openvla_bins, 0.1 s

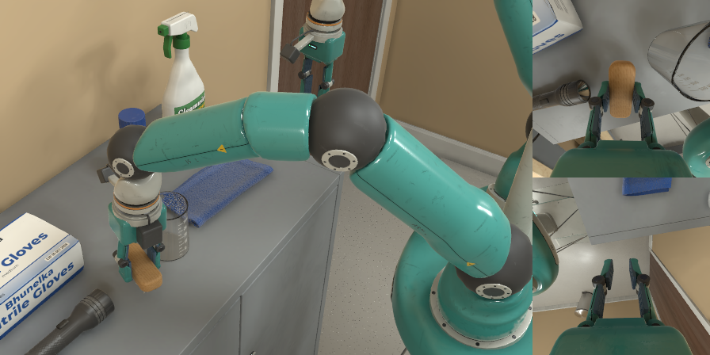R 92 -161 1268, -7 77 64, -78 -44 44, 26. L -196 135 1029, -10 72 68, 82 -33 47, 35. Camera 803, 4 -78 -62

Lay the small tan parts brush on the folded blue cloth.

128 128 128 128 128 128 70 126 114 120 127 135 133 66
